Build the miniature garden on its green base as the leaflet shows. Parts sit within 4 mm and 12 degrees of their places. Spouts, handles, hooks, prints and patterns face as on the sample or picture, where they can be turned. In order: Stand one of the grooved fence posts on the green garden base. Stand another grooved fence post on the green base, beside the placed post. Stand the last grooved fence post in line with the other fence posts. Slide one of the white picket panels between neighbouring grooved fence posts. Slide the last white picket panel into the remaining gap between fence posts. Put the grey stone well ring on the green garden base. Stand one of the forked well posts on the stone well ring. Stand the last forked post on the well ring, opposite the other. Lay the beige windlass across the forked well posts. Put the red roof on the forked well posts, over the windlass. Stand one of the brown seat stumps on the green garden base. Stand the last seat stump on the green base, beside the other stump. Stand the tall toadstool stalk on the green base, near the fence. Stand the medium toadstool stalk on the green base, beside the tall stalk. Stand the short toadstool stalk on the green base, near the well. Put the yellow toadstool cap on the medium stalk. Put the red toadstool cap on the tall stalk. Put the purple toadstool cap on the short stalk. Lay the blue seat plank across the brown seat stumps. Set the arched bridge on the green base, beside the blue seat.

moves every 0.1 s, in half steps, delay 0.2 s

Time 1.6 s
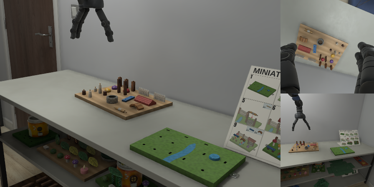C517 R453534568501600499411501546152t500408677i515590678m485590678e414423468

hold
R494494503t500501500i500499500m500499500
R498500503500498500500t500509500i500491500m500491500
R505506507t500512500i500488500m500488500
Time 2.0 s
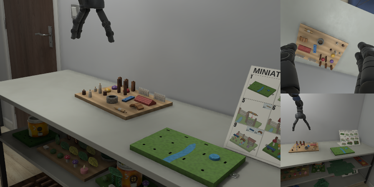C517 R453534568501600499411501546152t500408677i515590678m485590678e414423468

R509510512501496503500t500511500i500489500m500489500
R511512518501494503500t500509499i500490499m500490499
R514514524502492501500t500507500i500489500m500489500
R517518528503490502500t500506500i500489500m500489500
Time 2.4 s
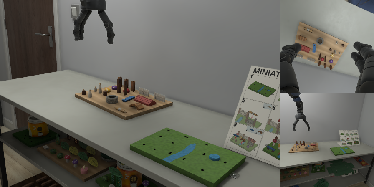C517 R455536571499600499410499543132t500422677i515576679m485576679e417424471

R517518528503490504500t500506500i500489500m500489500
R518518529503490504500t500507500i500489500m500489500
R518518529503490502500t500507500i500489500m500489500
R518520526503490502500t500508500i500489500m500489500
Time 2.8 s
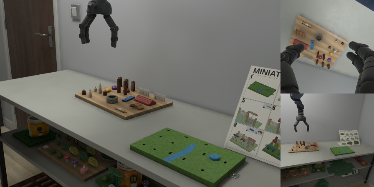C517 R459541577496600500407496536110t500430677i515563678m485563678e423426477

R518520526503490502500t500508500i500488500m500488500
R518518529503490504500t500509500i500488500m500488500
R518518529501490503500t500509500i500488500m500488500
R518518529502490501500t500509500i500488500m500488500
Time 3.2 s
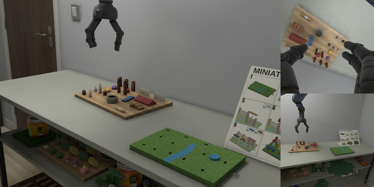C517 R464546583493600502404493529087t500439677i515549678m485549678e428428483

R517518528503490502500t500509500i500488500m500488500
R518518526503490502500t500510500i500488500m500488500
R519520527503490502500t500511500i500487500m500487500
R518518529503490502500t500512500i500487500m500487500
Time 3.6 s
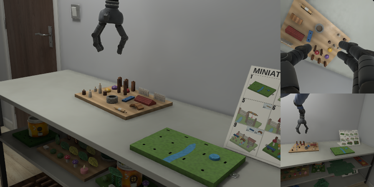C517 R468551589491600502403491521062t500450677i515535678m485535678e432430491

R518518529503490502500t500512500i500494500m500494500
R519518527503492502500t500513500i500495500m500495500
R518518526505492503500t500513500
R518520526505490503500t500502499
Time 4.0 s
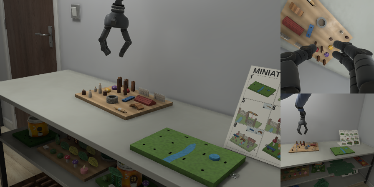C517 R473555596488599503402488514037t500465677i515525678m485525678e436432498

R519520527503490502500t500508498i500493498m500493498
R518518529503490502500t500505500i500499500m500499500
R517518528503490502500t500508498i500495498m500495498
R518518526503490502500t500513496i500492497m500492497
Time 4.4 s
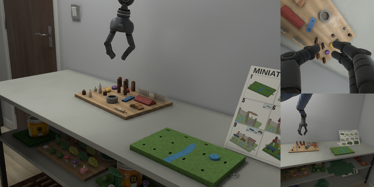C517 R478560602485599504401485506023t500474676i515520678m485520678e439434506

R519518527504492500500t500500501i500503500m500503500
R519520527504492500500t500497502
R517520528503490502500i500507502m500507502
R517520528505490503500
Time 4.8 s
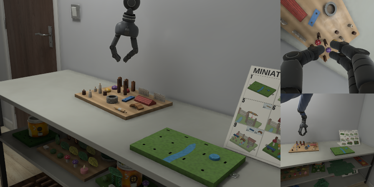C517 R482565608483598505401483499019t500478676i515520677m485520677e442437513

R518520526505492503500
R519520524503492502500
R518520526503490502500
R517522528504490500500
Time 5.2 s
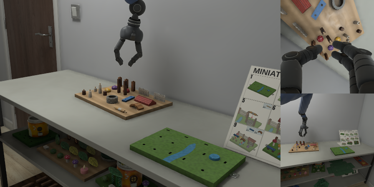C517 R487571614480598506402481491024t500476677i515522678m485522678e445440521

R518522526504492500500
R516522525504492500500
R516522525505492503500
R515522522503492502500
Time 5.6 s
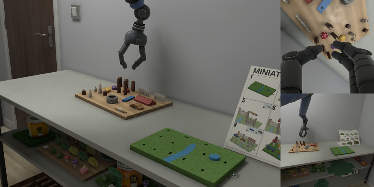C517 R491576621478597507403480484024t500476677i515522678m485522678e447443529

R513522519504492500500
R510520515504494500500
R506516510
R503510506
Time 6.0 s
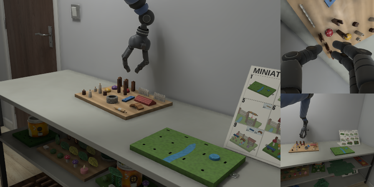C517 R494582625476597508405478478024t500476677i515522678m485522678e449447535

R499506502
R497504501
R497500501500498500500
hold
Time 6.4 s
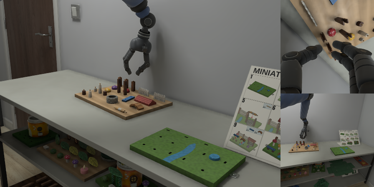C517 R495584626476597509405478478024t500476677i515522678m485522678e450448537

hold
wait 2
R497496498
R494494499
hold
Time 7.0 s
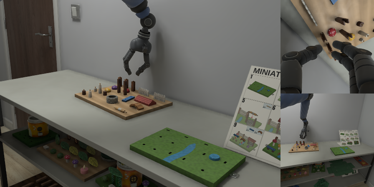C517 R495584626476597508405478477024t500476677i515522678m485522678e450448537

R496494500
hold
hold
R498508499
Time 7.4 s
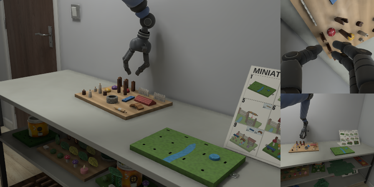C517 R495584626476597508405478477024t500476677i515522678m485522678e450448537

R498520499
R497532501501502498500
R497538501
R498540499
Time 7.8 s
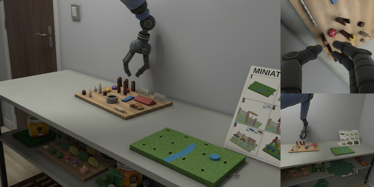C517 R495589627476597509405479477024t500476677i515522678m485522678e451450538

R497538501
R497530501
R497522498
R497514498
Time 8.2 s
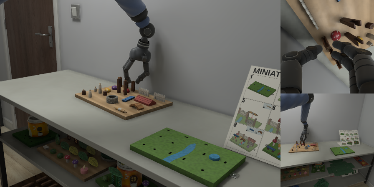C517 R495597627476597509405479477024t500476677i515522678m485522678e453455540

R498508499
hold
hold
Rt500504500i500497500m500497500
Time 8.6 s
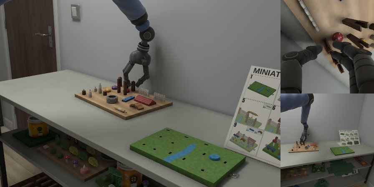C517 R495600627476597509405479477024t500476677i515522678m485522678e454457540

Rt500505500i500496500m500496500
Rt500505500i500496500m500496500
Rt500505500i500496500m500496500
Rt500505500i500496500m500496500
Rt500505500i500496500m500496500
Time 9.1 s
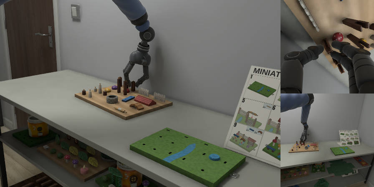C517 R495600627477597509405479477016t500481677i515519678m485519678e454457540

Rt500505500i500496500m500496500
Rt500501500i500501500m500496500
Rm500496500
Rt500499500m500496501
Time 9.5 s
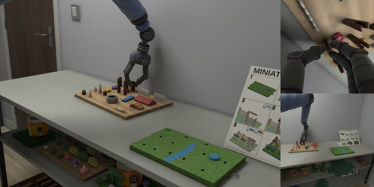C517 R495600627477597509405479477007t500485677i515516678m485514678e454457540

Ri500499500m500496500
Ri500499500m500495500
Rt500504498i500498499m500498498
Rt500509497i500494498m500496498
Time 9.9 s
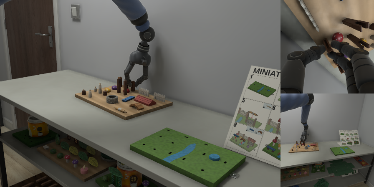C517 R495600627477597509405479477006t500485677i515517678m485510678e454457540

Rt500513494i500491496m500494496
Ri500490496m500494497
Rt500510496i500489496m500495498
R496490500
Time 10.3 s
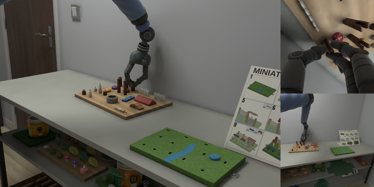C517 R495600627477597509405479477000t500489675i515517678m485505675e454457540

R496482500
R497476498i500488496
R498472499
R498472499
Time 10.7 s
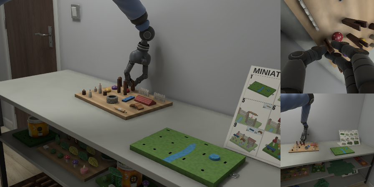C517 R495598627477597509405479478000t500489676i515517678m485503675e453455539

R497478501
R496486500
hold
hold
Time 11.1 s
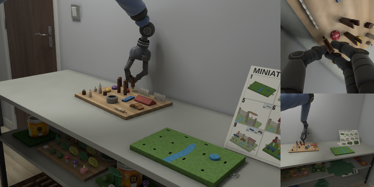C517 R495594627477597509405479478000t500489676i515517678m485503675e452453538

R498496499
R499494497
R500484491
R503474479
R509470459
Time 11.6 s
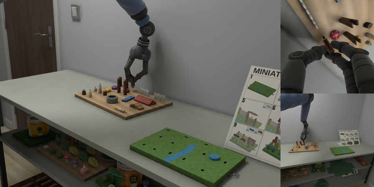C517 R495593626477597509405479478000t500489676i515517678m485503675e452453538

R515472437499500502500
R523478419
R527482407
R528484401499498502500
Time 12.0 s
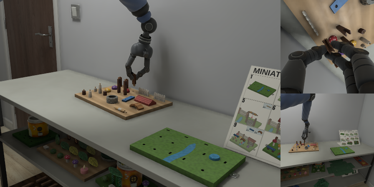C517 R498588616476597509405478478000t500489676i515517678m485503675e451450528

R527488398
R527490398497498501500
R527492398
R527494398497498501500
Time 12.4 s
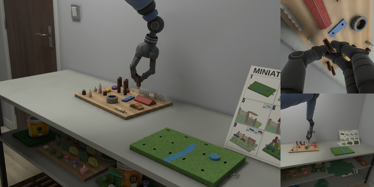C517 R504586595475596509405477477000t500489676i515517678m485503675e449448516

R527496398
R529496399497498501500
R527496398496498503500
R527496398
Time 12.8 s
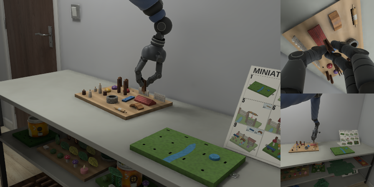C517 R511585573474596508406477476000t500489676i515517678m485503675e447447506

R529496399
R528498397496498500500
R528498397i500487495
R526498400497498501500
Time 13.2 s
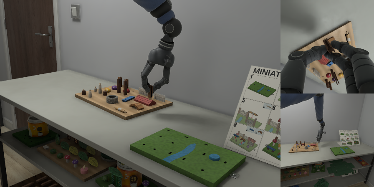C517 R518585551473596507406475476000t500489676i515517678m485503675e446446501

R527500398
R529500399497498501500
R528500401
R524502412
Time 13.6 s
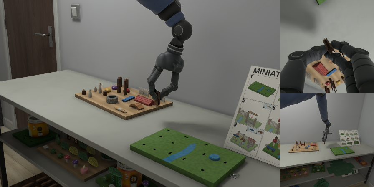C517 R524586529472596506407474475000t500489676i515517678m485503675e446448498

R517504425497500501500
R514502442
R510502457
R505504471498498499500
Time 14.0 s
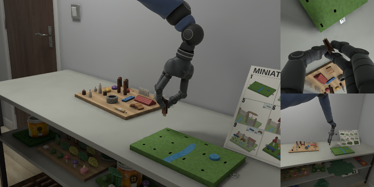C517 R530587511471595505407473475000t500489676i515517678m485503675e447451498

R501504482
R499502493
hold
hold
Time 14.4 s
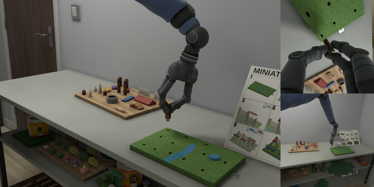C517 R532588505471596504407473474000t500489676i515517678m485503675e448452498

Rt500508497
R496496500
hold
R496496500
